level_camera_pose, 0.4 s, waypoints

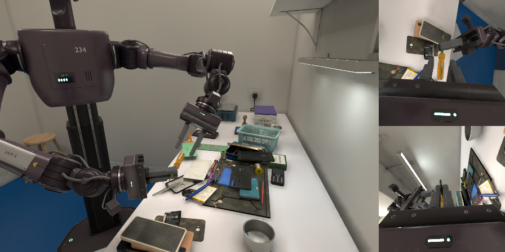R -53 294 480, 98 1 19, -3 99 12, 5. L -19 246 530, -47 77 -43, -88 -45 16, 34. Camera 1214, -1 32 95, 100 3 0
R487573370598501519497599512005 L495562382453577457412455516034

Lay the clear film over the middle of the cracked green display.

R487573370598501519497599512000 L491568379453577457412455517031
